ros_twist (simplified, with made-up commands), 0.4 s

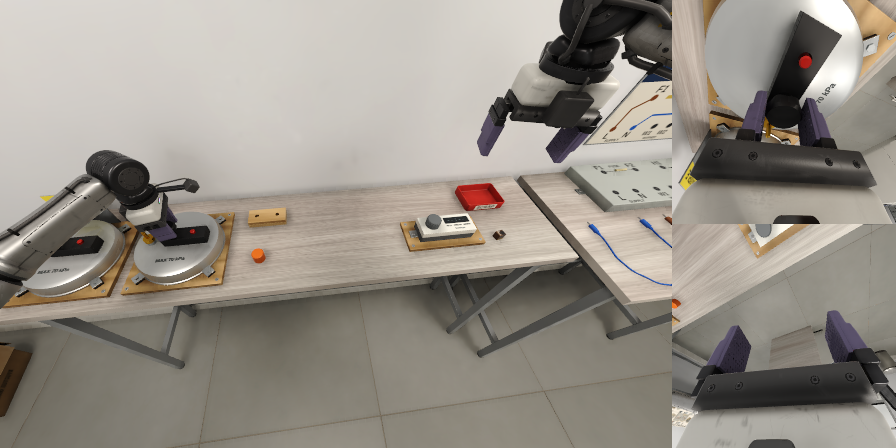R 610 -214 368, 0 0 -100, 0 -100 0, 94. L 540 488 103, 0 0 -100, -88 -48 0, 41. Base. Camera 235 12 592, 62 10 -78, 16 -99 0

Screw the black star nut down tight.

right_twist: {linear: {x: 0.000, y: 0.000, z: 0.000}, angular: {x: 0.00, y: 0.00, z: 0.00}}
right_gripper: {position: 0.094}
left_twist: {linear: {x: 0.002, y: 0.000, z: 0.000}, angular: {x: 0.00, y: -0.01, z: -2.08}}
left_gripper: {position: 0.035}
cmd_vel: {linear: {x: 0.000, y: 0.000}, angular: {z: 0.000}}
